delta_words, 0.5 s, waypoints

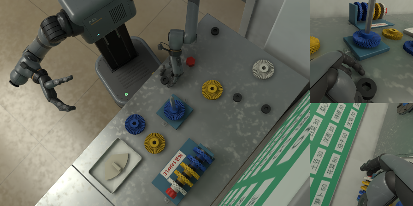R -473 1143 403, 99 -6 -10, -8 34 -94, 96, tips 17 -13 122, 29 106 124, 6 107 125, -18 107 121. L -126 1522 590, -56 76 -32, -57 -8 82, 37, tips 17 -10 124, 27 -83 125, 6 -44 74, -13 -40 66. Base. Camera 1534, -12 95 29, 99 12 0

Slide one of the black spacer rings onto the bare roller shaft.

R right 0 L down 1 tipaway 0 close 17t499489500i499515500m500500500r500499499 B500500500
